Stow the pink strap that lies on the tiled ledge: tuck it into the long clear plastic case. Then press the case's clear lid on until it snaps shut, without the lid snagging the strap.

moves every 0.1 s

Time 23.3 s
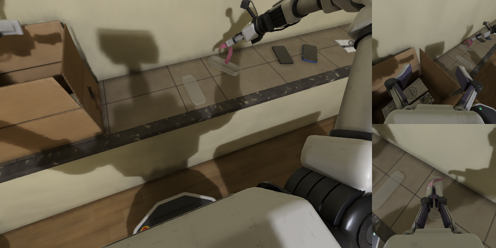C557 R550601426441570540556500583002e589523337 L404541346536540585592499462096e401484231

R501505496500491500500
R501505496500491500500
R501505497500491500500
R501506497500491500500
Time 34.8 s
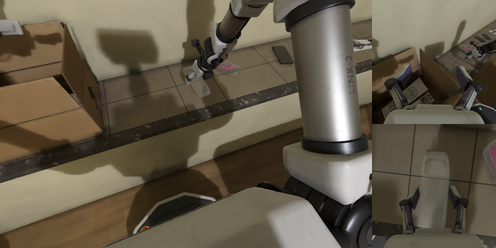C557 R512622393477588541588500548067e540508331 L404541346536540585592499462096e401484231

R504499502
R504499502499498500500
R503499502
R503500502
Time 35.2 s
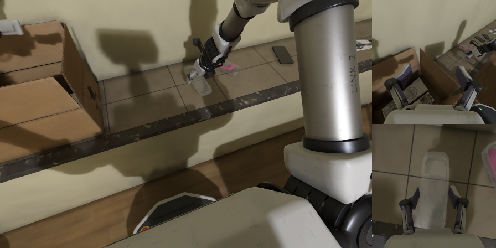C557 R513622395476588540587501550067e543508332 L404541346536540585592499462096e401484231

R504500502500499500500
R504499502
R504499502500498500500
R504499502
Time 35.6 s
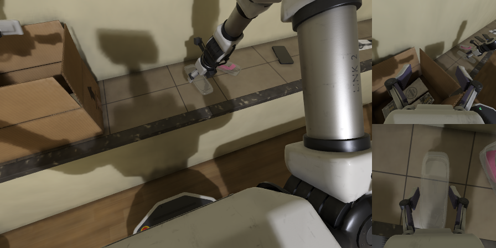C557 R515622396476588540586501551067e545509332 L404541346536540585592499462096e401484231

R505500502500498499500
R505499503
R507499505500497500500
R513498512499495500500
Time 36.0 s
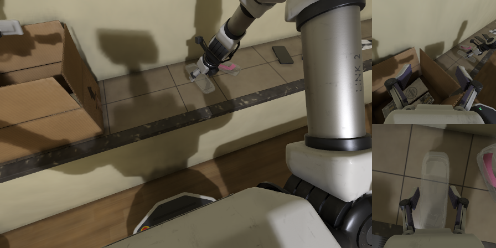C557 R517621398475588540584500554067e548509333 L404541346536540585592499462096e401484231

R521498520499491500500
R534497531500487500500
R544497540501483500500
R550496546501481500500
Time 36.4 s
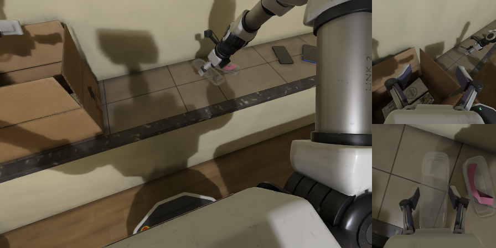C557 R528620409468589534574501567067e563515339 L404541346536540585592499462096e401484231

R550496546500481499500
R543495540501483499500
R534497533501486499500
R522503521501491500500
